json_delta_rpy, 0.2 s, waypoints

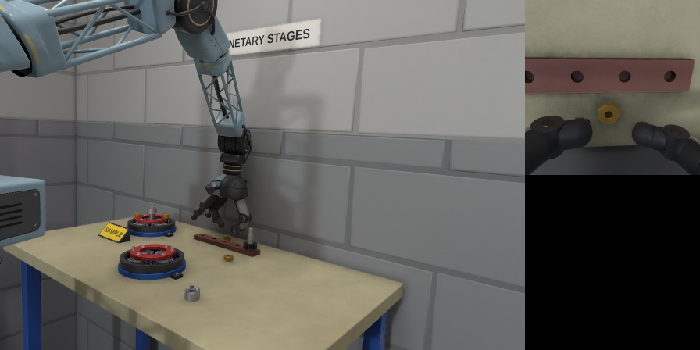R 858 -103 41, 5 6 -100, 37 93 8, 35, tips 0 -30 158, 30 125 157, 0 28 160, -30 122 160. Base. Camera -239 -569 348, 94 31 -11, 32 -95 5

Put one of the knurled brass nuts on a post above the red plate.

{"arm": {"position": {"x": 1.3, "y": -0.5, "z": -19.3}, "thumb": {"thumb_x": 0.0, "thumb_y": 0.3, "thumb_z": -0.1}, "index": {"index_x": 0.0, "index_y": -0.6, "index_z": 0.3}, "middle": {"middle_x": 0.0, "middle_y": 0.3, "middle_z": 0.1}, "ring": {"ring_x": 0.0, "ring_y": 3.4, "ring_z": -3.4}}}
